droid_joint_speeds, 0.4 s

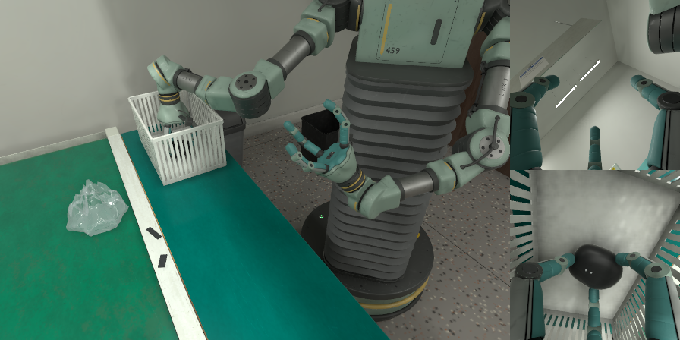R joints 66 20 93 89 74 117 92, 284 -643 40, 0 0 -100, 49 -87 0, 67, tips 0 -42 146, 36 21 146, -36 19 146. L joints 48 -2 -79 61 -126 -73 -88, 485 -212 270, 9 -66 75, -69 -58 -43, 115, tips 0 66 146, 57 -33 147, -57 -33 147. Torso joints 341. Camera 1107 -109 625, -76 -26 -59, -30 95 -3

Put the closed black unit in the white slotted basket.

[0.00, 0.00, -0.01, -0.01, 0.00, 0.00, 0.03, 0.63, 0.000, -0.037, 0.010, 0.046, 0.024, 0.020, -0.048, 0.026, 0.022, 0.00, 0.00, 0.00, -0.01, 0.00, 0.00, 0.00, 0.18, 0.000, 0.000, 0.000, 0.000, 0.000, 0.000, 0.000, 0.000, 0.000, 0.000]
